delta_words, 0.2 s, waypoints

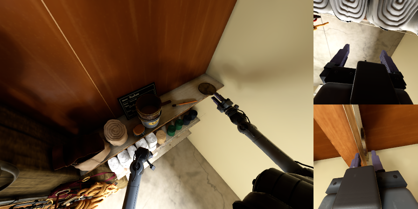R 436 586 523, -41 -1 91, 0 -100 -1, 35. L -86 886 143, 0 100 0, 83 0 56, 94. Camera 1868, 0 80 61, 100 0 0

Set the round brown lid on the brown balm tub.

R left 3 away 9 tipaway 0 close 35 L right 0
